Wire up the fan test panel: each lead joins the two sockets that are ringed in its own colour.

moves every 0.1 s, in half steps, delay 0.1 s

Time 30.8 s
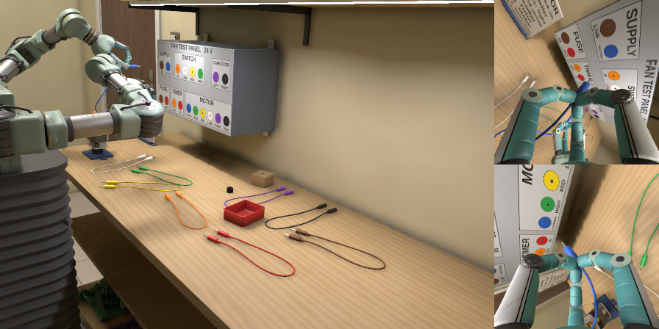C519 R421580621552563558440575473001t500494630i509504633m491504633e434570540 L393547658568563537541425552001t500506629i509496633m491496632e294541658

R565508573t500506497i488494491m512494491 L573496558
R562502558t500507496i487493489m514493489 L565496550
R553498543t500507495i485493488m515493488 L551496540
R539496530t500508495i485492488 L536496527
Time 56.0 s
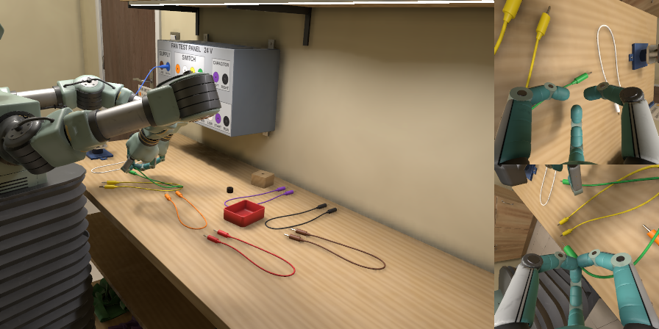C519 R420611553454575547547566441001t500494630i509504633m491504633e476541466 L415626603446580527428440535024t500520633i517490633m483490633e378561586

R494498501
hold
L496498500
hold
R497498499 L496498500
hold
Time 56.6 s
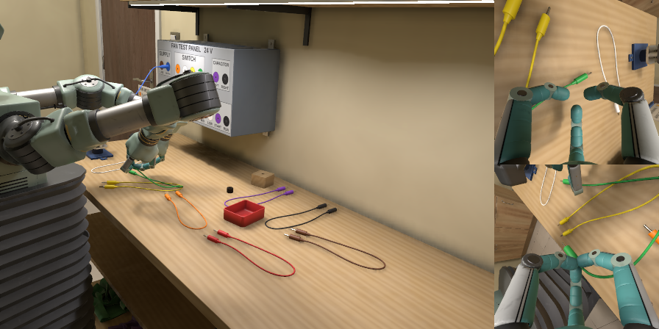C519 R420611553454575547547566441001t500494630i509504633m491504633e476541467 L415626603446580527428440535024t500520633i517490633m483490633e378561586

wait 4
L491502500
L481514503500506500500
L470526506500512500500
L461536511500518500500
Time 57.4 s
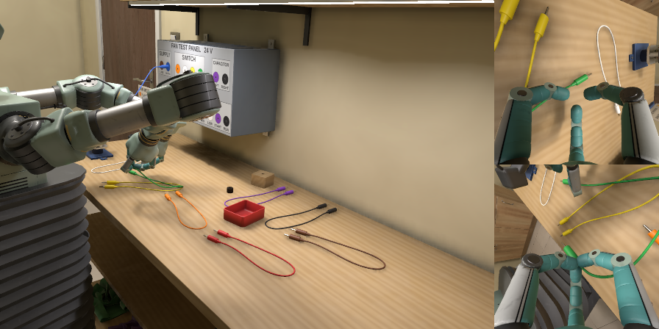C519 R420611553454575548547566441001t500494630i509504633m491504633e476541467 L414627603447580528429440536024t500520633i517490633m483490633e377561587

L460538513500518500500
L466534512
L476528510500508500500
L483520506
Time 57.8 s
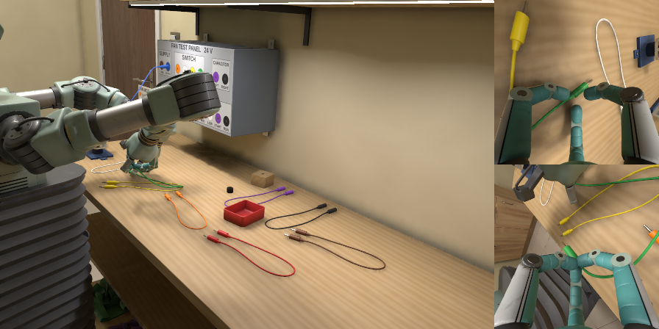C519 R420611553454575547547566441001t500494630i509504633m491504633e476541467 L408633606449580532432440542024t500520633i517490633m483490633e371564594

L488512504t500495500i496503500m504503500
L490506503
Lt500495500i495502500m504503500
Lt500495500i495502500m505502500
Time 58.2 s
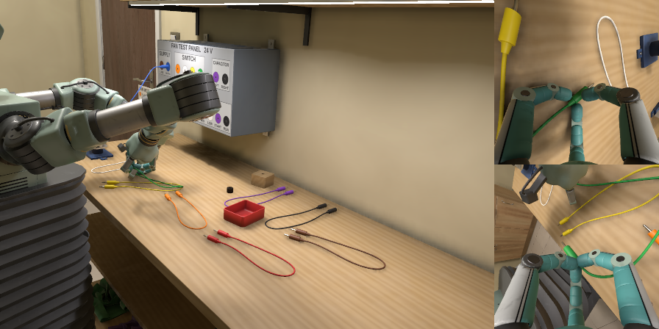C519 R420611553454575548547566441001t500494630i509504633m491504633e476541467 L406636607450580533433440543016t500516633i515493633m486492633e370565596

Li495502500m505502500
Lt500495500i495502500m505502500
R497490499 Lt500498498i497501497m503501497
R497474499 Lt500497497i494502495m505502495
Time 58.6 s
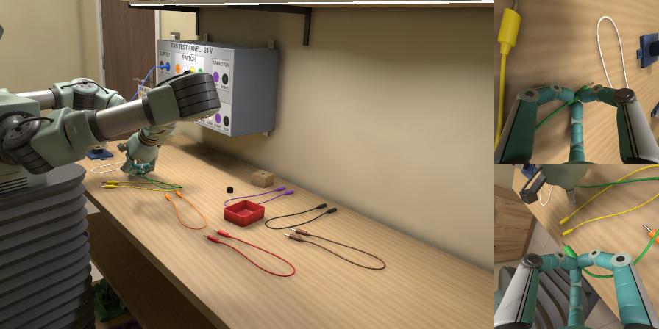C519 R420611553454575548547566441001t500494630i509504633m491504633e476541467 L406636607450580533433440543010t500512633i512494634m488494634e370565596

R497452499502500499500 L497498499i494503495m506503495
R497432499504496498500 L497492499t500499500i495502497m505502497
R497422499509490491500 L497482499
R497426499516482483500 L497472499i495502496
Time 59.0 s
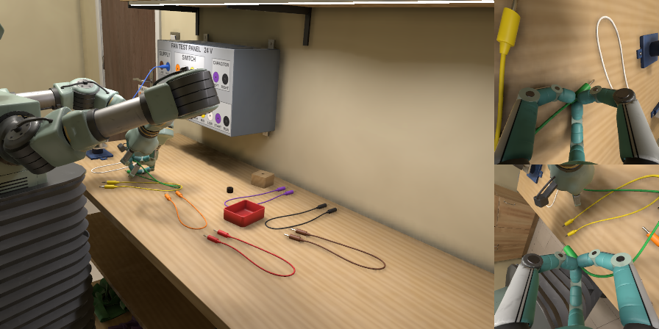C519 R420604553454575548548566443001t500494630i509504633m491504633e476539464 L406636607449580533433440543006t500510631i511495632m490495632e370565596

R496436497522476478500 L497460499t500498499i493503496m506502497
R498446496525472474500 L497444499t500496498i493503496m506503496
R498452496526472471500 L498424501i492503496m507503496
R501456497525470470500 L498398501t500496498i492503495m508504495
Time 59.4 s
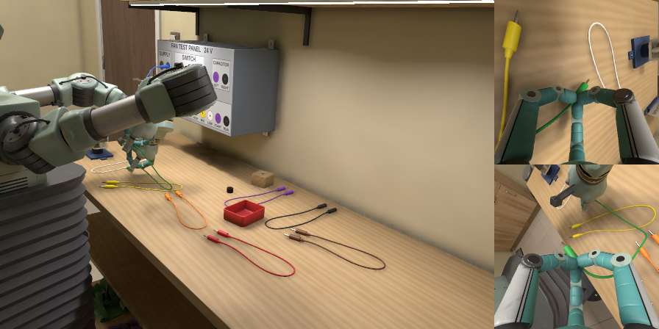C519 R420593552457574551563565458001t500494630i509504633m491504633e474536460 L406629607450580533433440543003t500508630i509496631m491496631e369561596

R501460497525470470500 L500392500501506497500t500496498i491503494m509504494
R501462497525470470500 L500402500503518492500t500495497i490504493m510504493
R500464496525472470500 L502424499505532487500m511505493
R500466496524472468500 L501442502505540484500t500495498i489505492m511505492
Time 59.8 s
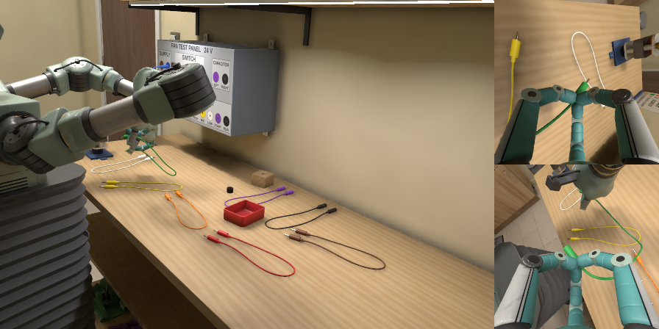C519 R421587552461574555580557480001t500494630i509504633m491504633e474536457 L407612607454581537434441547002t500507630i509496632m491496632e367548595

R500466496522472467500 L501454502507542483500t500495497i488506491m512506491
R501468497522472467500 L501460502507542483500t500494497i487506490m513506490
R501468497522472467500 L503464501507544483500t500494496i486506489
R502470499522472467500 L503466501507544483500
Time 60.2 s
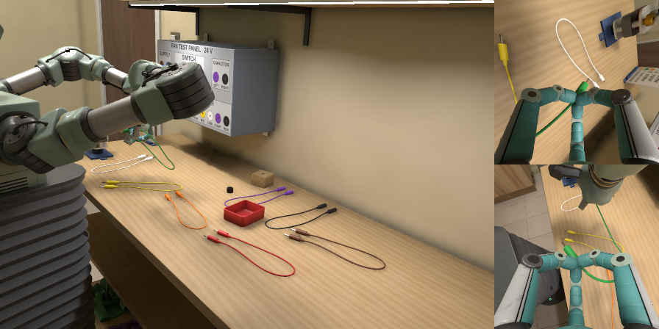C519 R422581552466573559591542501001t500494630i509504633m491504633e473536455 L408605608472583549442445560002t500506630i509496632m491496632e360541599

R500470500519472466500e496490497 L503468501507544483500
R501472502518472464500 L502470504506542481500e450496534
R501472506518472464500 L502472504506544481500
R500474509518472464500 L502474504506544481500
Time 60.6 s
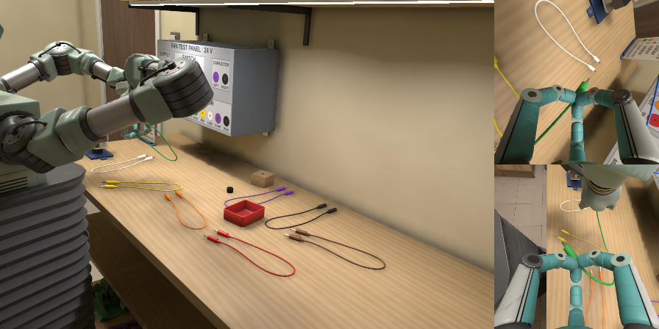C519 R422577552471573562596522520001t500494630i509504633m491504633e473535454 L410600608495582557453448571001t500506629i509496632m491496632e351537603

R501474511518472464500 L504474503507544483500
R501478511517472463500 L504472504507542483500
R500478513517472463500 L504474504507542483500
R499480516514474462500 L504474504506544481500
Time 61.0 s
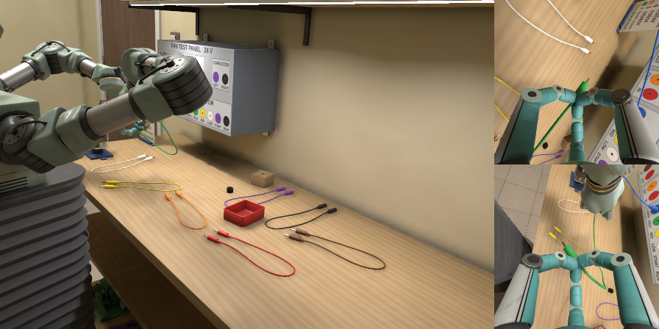C519 R423573554475572565593498537001t500494630i509504633m491504633e472533454 L412595609518579559467449579001t500506629i509496632m491496632e342537609

R499480516514474462500 L505476506506544481500
R499480516513474462500 L505476506508544480500
R499480516513472462500 L506476508509544482500
R500482518512474461500 L508476507509544482500
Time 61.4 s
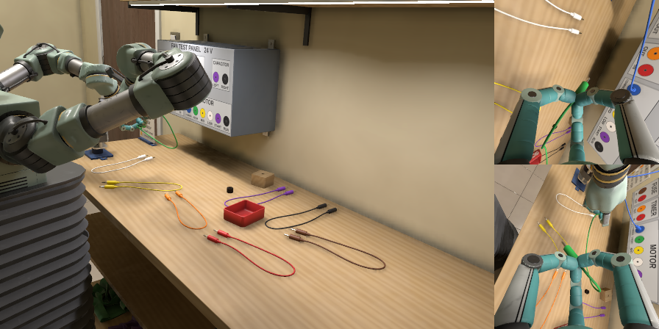C519 R424570557481571567583475550001t500494630i509504633m491504633e472532457 L414592610541574554483448584001t500506629i509496632m491496632e332540614

R499486516510478466500 L507478505506538486500
R496490511507486479500 L504484503504524489500
R497494504
hold
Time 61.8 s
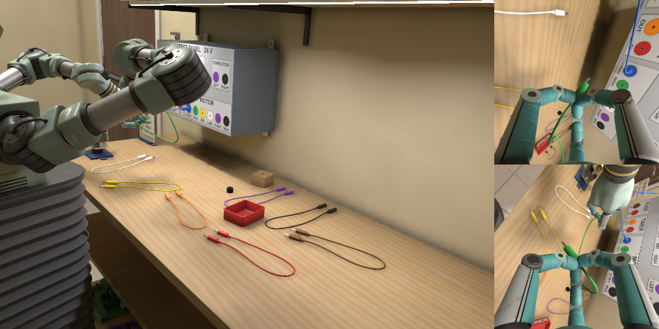C519 R424568559485571569571458557001t500494630i509504633m491504633e471530460 L415589611556568547496446584001t500506629i509496632m491496632e322545619

hold
hold
hold
hold
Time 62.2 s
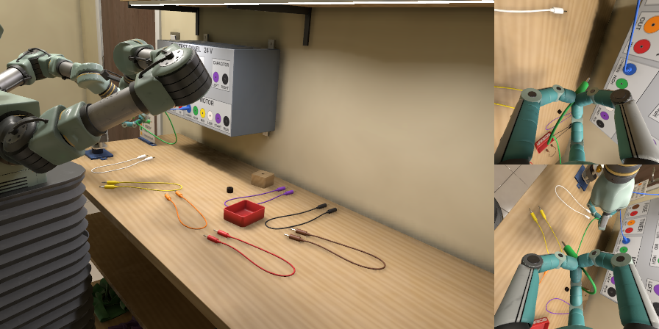C519 R424568559485570569570458557001t500494630i509504633m491504633e471530460 L416588611557568547496446584001t500506629i509496632m491496632e322545619

L498500501
hold
hold
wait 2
R498494505502490486500 L504490503502514495500
